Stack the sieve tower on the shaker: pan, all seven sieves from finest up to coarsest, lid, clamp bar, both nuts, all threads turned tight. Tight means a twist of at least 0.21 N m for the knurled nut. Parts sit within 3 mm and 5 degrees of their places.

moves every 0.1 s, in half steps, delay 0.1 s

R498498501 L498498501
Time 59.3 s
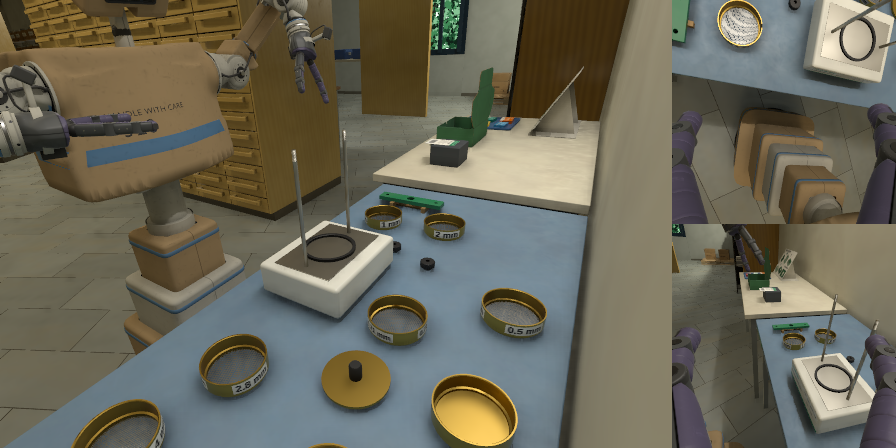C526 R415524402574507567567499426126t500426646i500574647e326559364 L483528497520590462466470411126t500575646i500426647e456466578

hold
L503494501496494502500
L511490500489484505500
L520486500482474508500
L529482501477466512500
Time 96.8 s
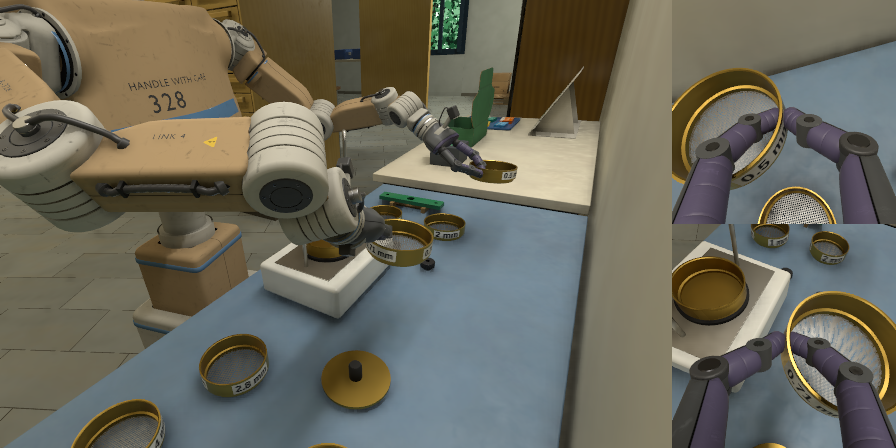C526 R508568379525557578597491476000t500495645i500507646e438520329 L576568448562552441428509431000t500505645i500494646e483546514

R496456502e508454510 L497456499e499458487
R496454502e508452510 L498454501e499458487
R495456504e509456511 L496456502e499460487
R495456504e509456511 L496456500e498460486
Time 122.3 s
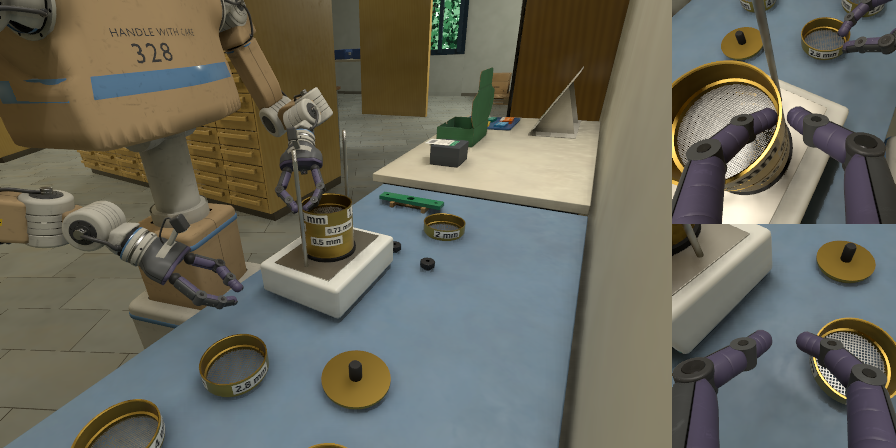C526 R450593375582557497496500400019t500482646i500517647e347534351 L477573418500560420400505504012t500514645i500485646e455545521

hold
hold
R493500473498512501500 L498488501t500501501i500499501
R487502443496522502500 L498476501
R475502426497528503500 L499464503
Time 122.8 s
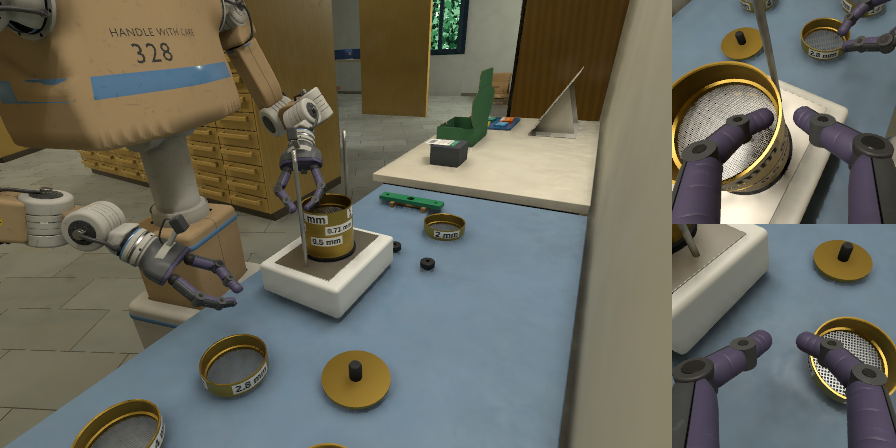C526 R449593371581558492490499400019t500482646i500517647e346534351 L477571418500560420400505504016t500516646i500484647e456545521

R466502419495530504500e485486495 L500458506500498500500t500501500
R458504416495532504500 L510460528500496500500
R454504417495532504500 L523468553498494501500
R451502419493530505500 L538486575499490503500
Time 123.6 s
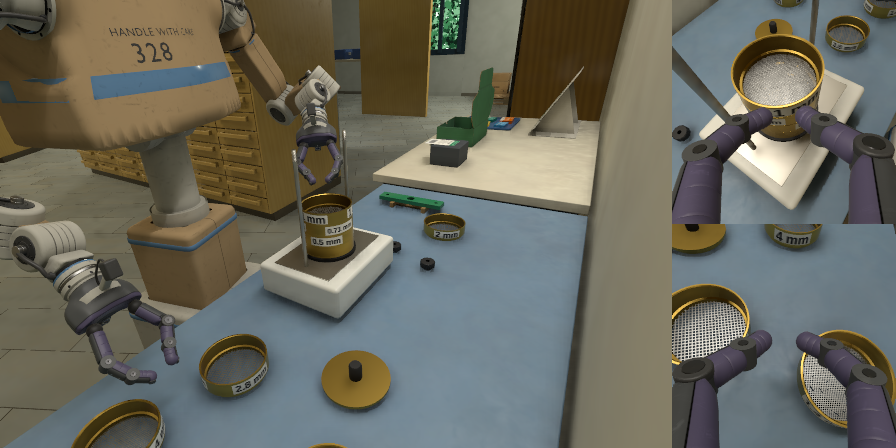C526 R433596337568561458453492412019t500482646i500517647e340528350 L492566438510559420401503490018t500517646i500483647e456539539

L590550523498474501500
L590552512498474501500
L592550507500472500500
L593550504500468500500
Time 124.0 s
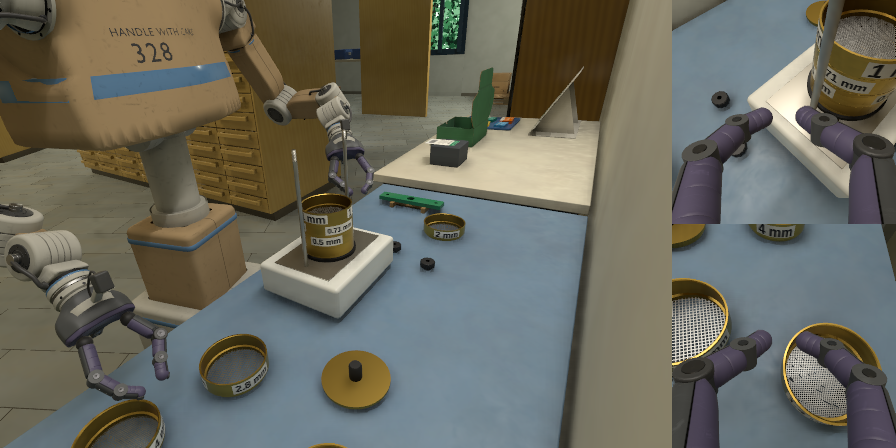C526 R432597335567560457451491413019t500482646i500517647e340528350 L512578443523558422404501472018t500517646i500483647e456541535

L586548503500468500500
L571540503500472500500
L554528503500478500500
L527514502500486500500
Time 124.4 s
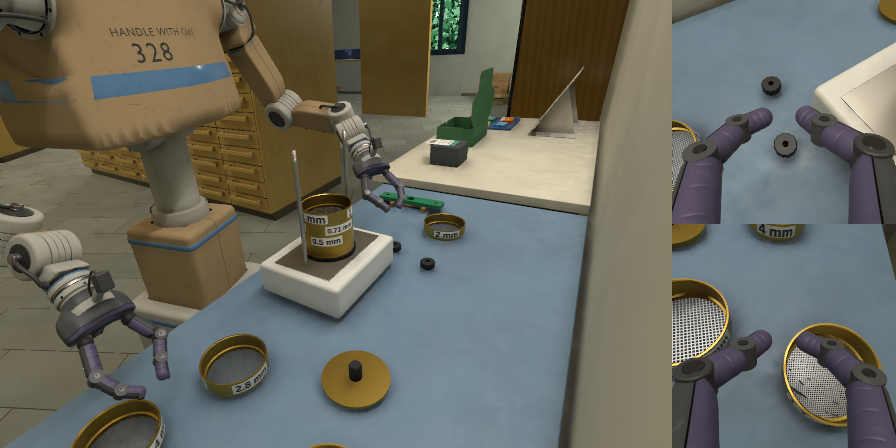C526 R432597335567560457451491413019t500482646i500517647e340528350 L530588445538557428412500453018t500517646i500483647e458543527

L506502500
hold
hold
R493516499
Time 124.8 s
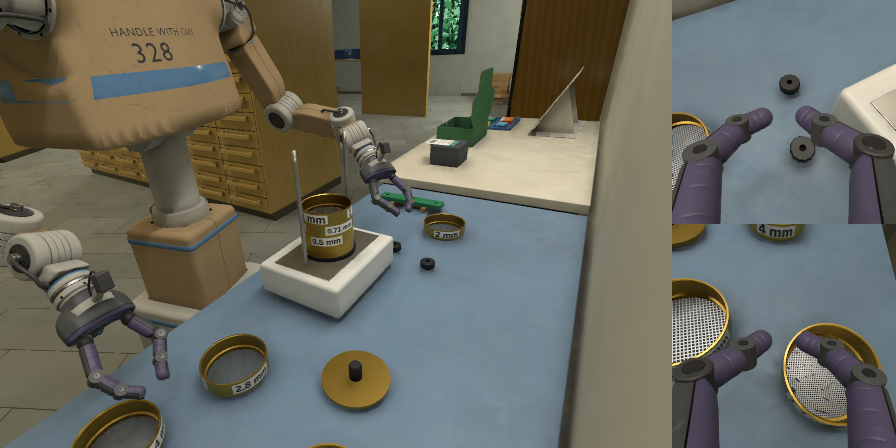C526 R432597335567560457451491413019t500482646i500517647e339528350 L532589445541557429414500449018t500517646i500483647e458543526

R488534498
R490540498
R496536500e514514503
R496532502
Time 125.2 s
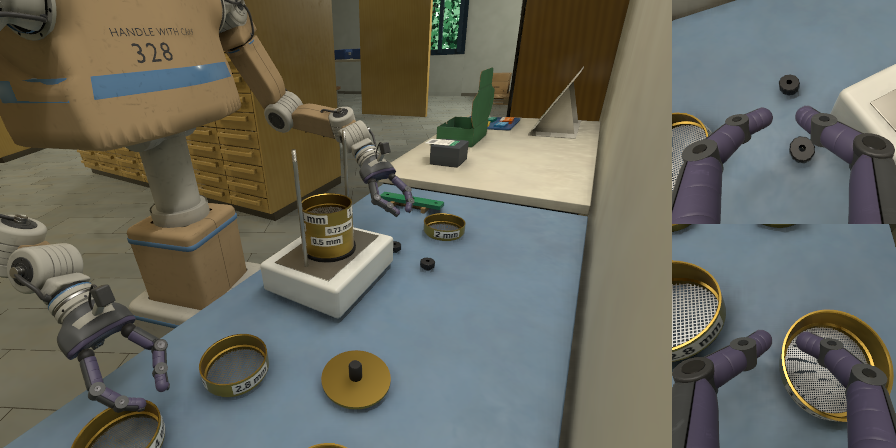C526 R430604334567560456451491413019t500482646i500517647e341530351 L532589445541557429414500449018t500517646i500483647e458543526

R496530502
R498516501
R498504501
hold
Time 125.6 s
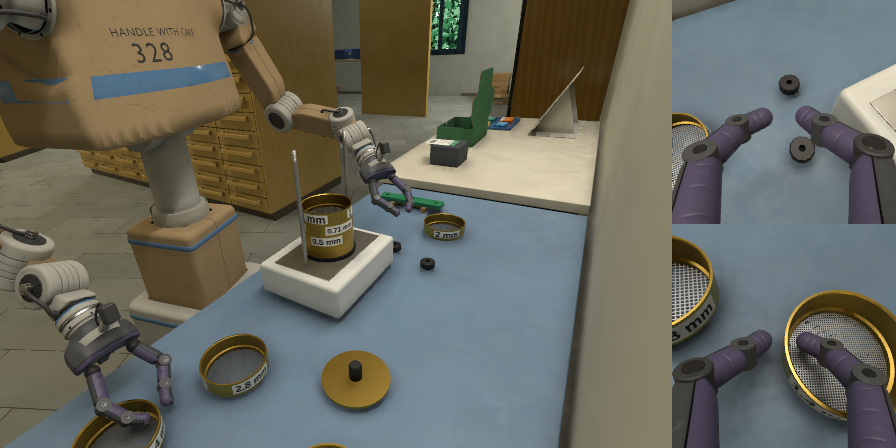C526 R430610334567560456451491413019t500482646i500517647e343532352 L532589445541557429414500449018t500517646i500483647e458543526

Rt500505500i500494500
hold
Rt500505500i500494499
Rt500505500i500493499
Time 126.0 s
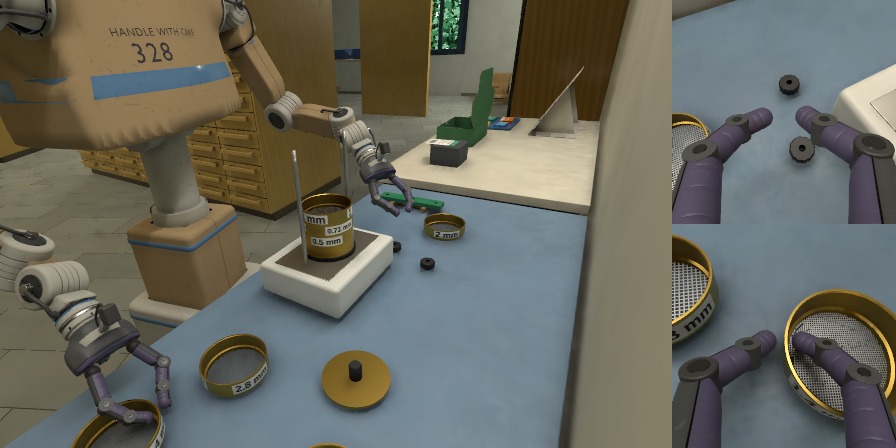C526 R430610334567560457451491413009t500487646i500512647e343532352 L532589445541557429414500449018t500517646i500483647e458543526

Rt500505500i500494500
Rt500505500i500495500
Rt500505500i500501500
Rt500510495i500485492
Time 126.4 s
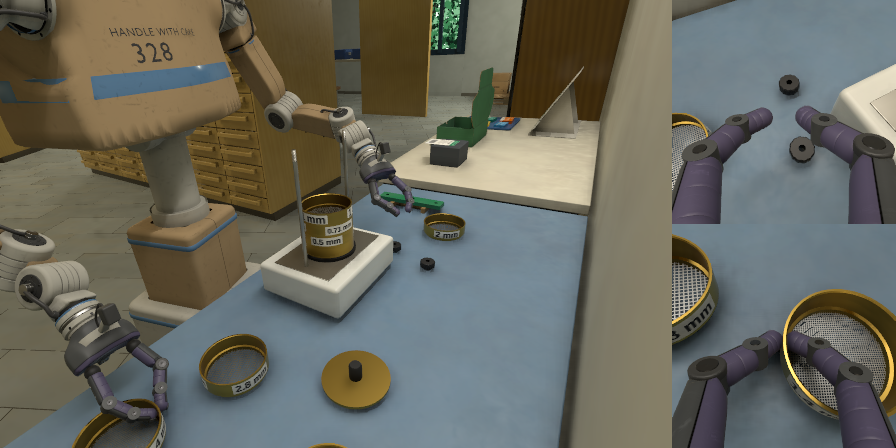C526 R430610334567560457451491413000t500492647i500508647e343532352 L532589445541557429414500449018t500517646i500483647e458543526

Rt500519488i500470481
Rt500526482i500459470
Ri500461472
Rt500525484
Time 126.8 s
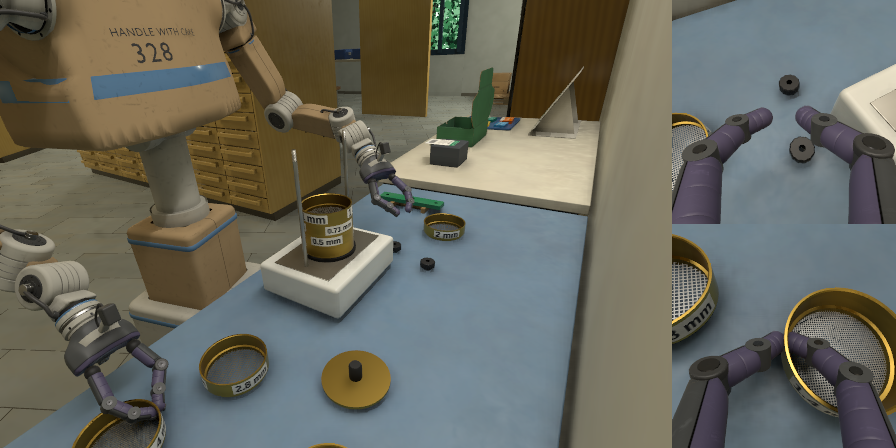C526 R430610334567560457451491413000t500494645i500506646e343532352 L532589445541557429414500449018t500517646i500483647e458543526

hold
R498496501
R498486501
R498472501
R498444501
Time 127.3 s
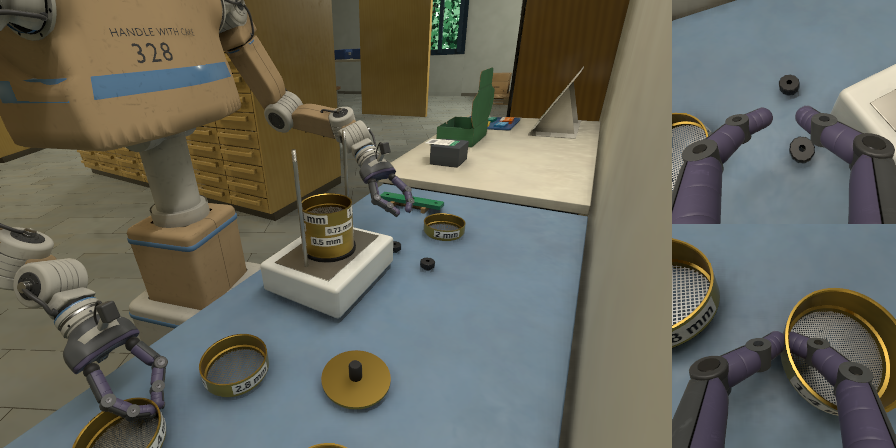C526 R430607334567560457451492413000t500494645i500506646e342531351 L532589445541557429414500449018t500517646i500483647e458543526

R500416500
R500412500
R498428501
R498454501e493486488
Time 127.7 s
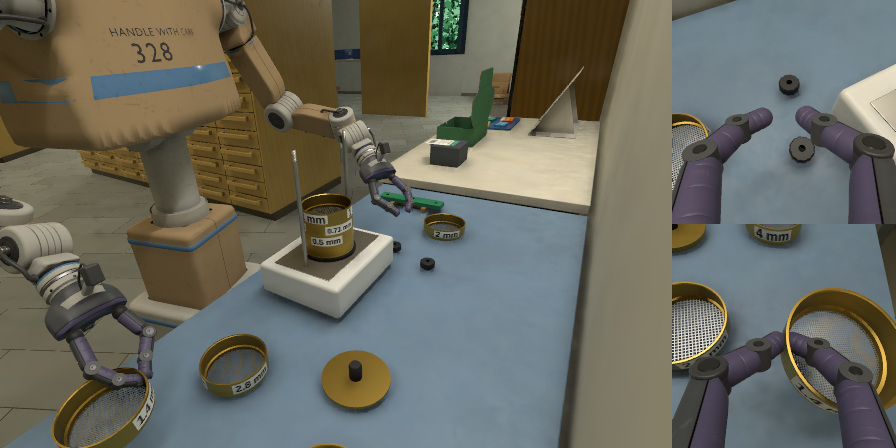C526 R430590334567561457451492413000t500494645i500506646e337524347 L532589445541557429414500449018t500517646i500483647e458543526

hold
hold
hold
L526506511500490496500
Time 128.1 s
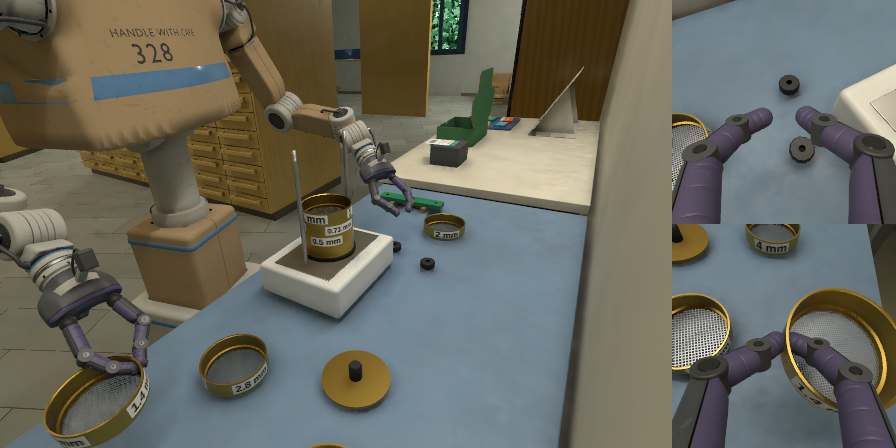C526 R430588334567560457451492413000t500494645i500506646e337523346 L532589445541557429414500449018t500517646i500483647e458543526

L555516522501480493500
L572520532505472491500
L578520536507470491500
L563522530505476491500
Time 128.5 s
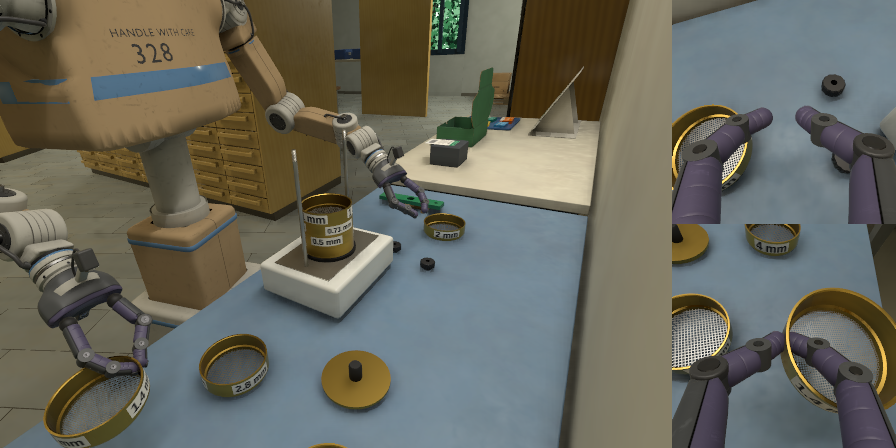C526 R430588334567560457451492413000t500494645i500506646e337523346 L548593451557556440425506435018t500517646i500483647e460544521

L539524520502484495500
L520514511500492496500
L506504504501496497500
L498498501
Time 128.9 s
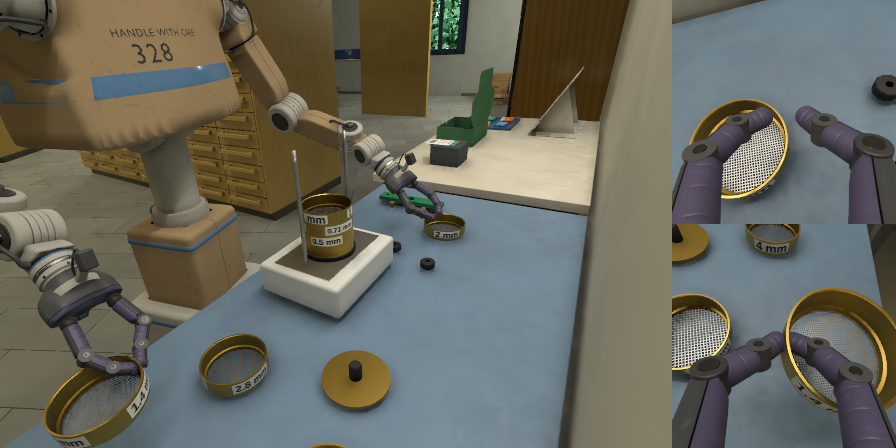C526 R430588334567560457451492413000t500494645i500506646e337523346 L553597454562555445430509429018t500517646i500483647e462543518

hold
L499500503
L501516502
L501532502
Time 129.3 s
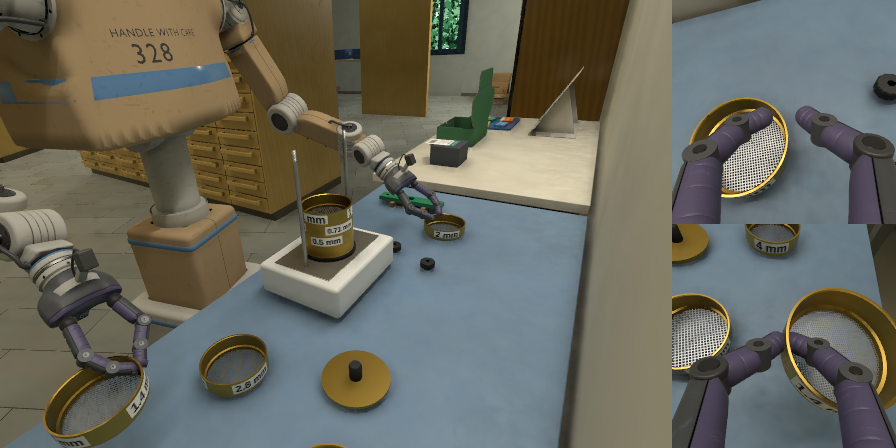C526 R430588334567560457451492413000t500494645i500506646e337523346 L553599454563555445430509429018t500517646i500483647e462543518

L501536502
L499536503
L499532503
L498528501
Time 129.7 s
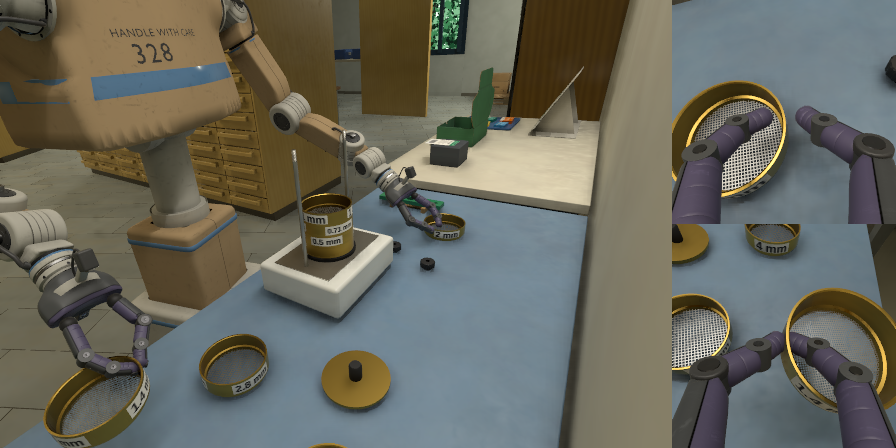C526 R430588334567560457451492413000t500494645i500506646e337523346 L554607454563555445430509429018t500517646i500483647e464542513

L498514501
L498502501
hold
Lt500495500i500506500
hold
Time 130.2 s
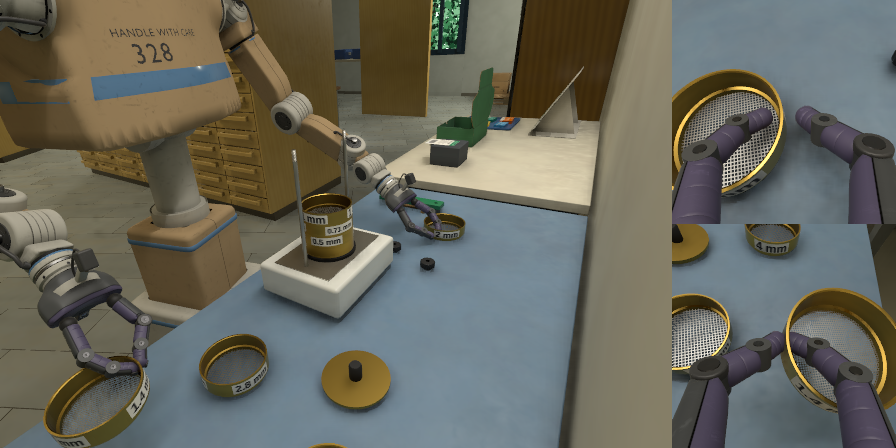C526 R430589334567560457451492413000t500494645i500506646e337523346 L554609454563555445430509429016t500516646i500484647e465542512

L498498501t500495500i500507499
Lt500495500i500507499
Lt500495500i500506500
Lt500495500i500505500
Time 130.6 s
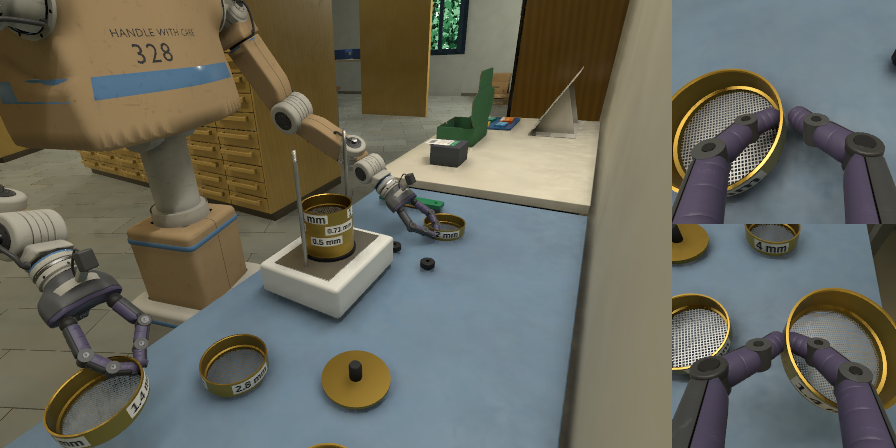C526 R430589334567560457451492413000t500494645i500506646e337523346 L554610454563555445430509429001t500510646i500492647e465542512

Lt500499499i500501499
Lt500489494i500516491
Lt500479488i500531480
Lt500473482i500539471
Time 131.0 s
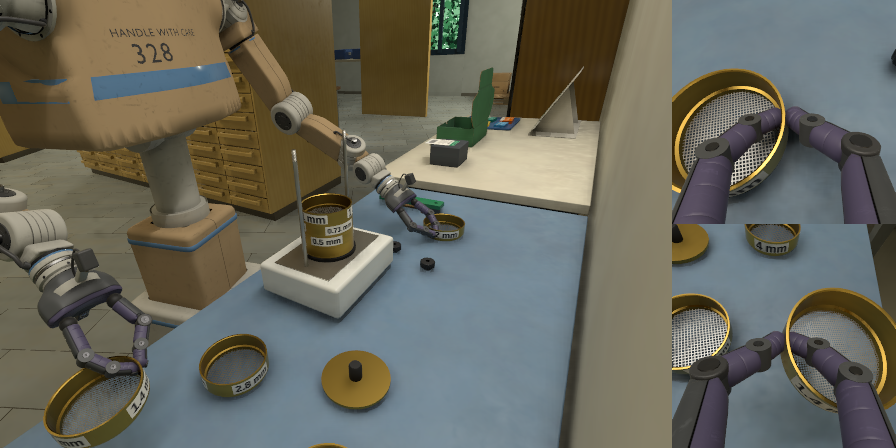C526 R430589334567560457451492413000t500494645i500506646e337523346 L554610454563555445430509429000t500507645i500494646e465542512

Lt500474483i500537472
Li500537473
hold
Lt500475485
hold
L499496503
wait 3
L499488503
